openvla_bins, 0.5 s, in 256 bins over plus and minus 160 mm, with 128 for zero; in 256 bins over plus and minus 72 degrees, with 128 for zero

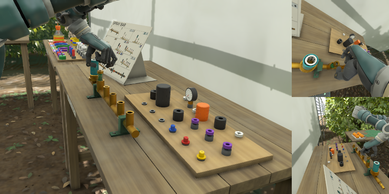R -168 -106 965, -3 94 33, 100 3 1, 21, tips 17 22 106, 17 72 108, 6 44 69, -10 41 61, -21 40 54. Base. Camera 369, 4 -94 -34

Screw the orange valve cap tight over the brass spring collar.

153 124 113 128 128 128 55 128 128 128 128 128 128 128 128 130 128 128 130 128 128 130 128 128 128
